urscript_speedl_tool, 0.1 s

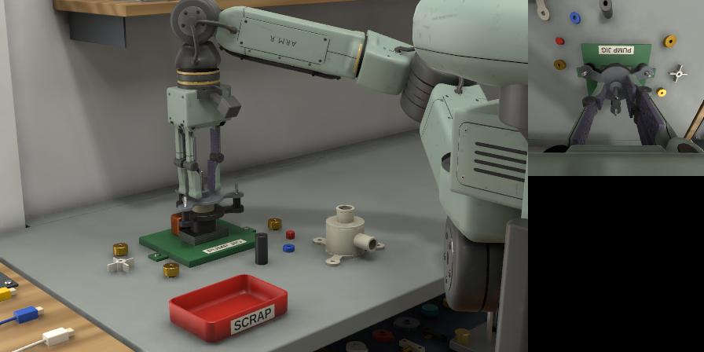R -99 340 1190, 0 100 0, -75 0 -66, 32. Camera 444, 0 27 96, 100 1 0

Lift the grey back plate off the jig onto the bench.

speedl(in_tool([-0.003, 0.002, 0.010, 0.00, 0.00, 0.00]), a=5)
rq_move(186)
